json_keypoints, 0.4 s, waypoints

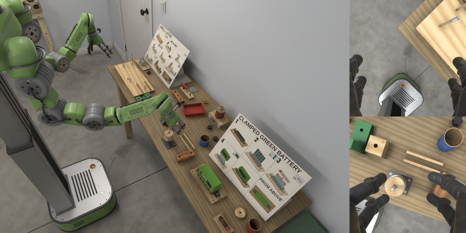R 599 -354 161, 34 11 -93, 37 -93 2, 59, tips 19 -38 146, 18 38 146, -18 38 146, -18 -38 146. L 450 434 187, 17 11 -98, 71 -70 5, 126, tips 18 74 147, 18 -74 147, -18 -74 147, -18 74 147. Base. Camera 176 -1041 1113, 35 58 -74, 88 -48 4
{"right": {"points": [557.8, -366.8, 273.4, 584.0, -316.8, 160.3, 613.1, -390.2, 162.2], "thumb": [18.5, -37.5, 146.3], "index": [18.4, 37.6, 146.5], "middle": [-18.4, 37.6, 146.3], "ring": [-18.4, -37.8, 146.0]}, "left": {"points": [429.4, 421.2, 304.8, 502.6, 383.3, 191.0, 398.2, 485.2, 183.7], "thumb": [18.4, 74.0, 146.6], "index": [18.4, -74.1, 146.5], "middle": [-18.4, -74.1, 146.5], "ring": [-18.4, 74.1, 146.5]}, "base": [0.0, 0.0, 0.000]}

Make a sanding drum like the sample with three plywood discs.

{"right": {"points": [572.0, -409.8, 272.3, 569.9, -349.6, 161.2, 630.9, -399.8, 161.0], "thumb": [18.5, -37.7, 146.3], "index": [18.4, 38.1, 146.5], "middle": [-18.4, 37.9, 146.4], "ring": [-18.4, -38.1, 146.1]}, "left": {"points": [429.8, 420.9, 304.9, 502.8, 383.1, 191.0, 398.3, 485.0, 183.8]}, "base": [0.0, -0.1, 0.000]}
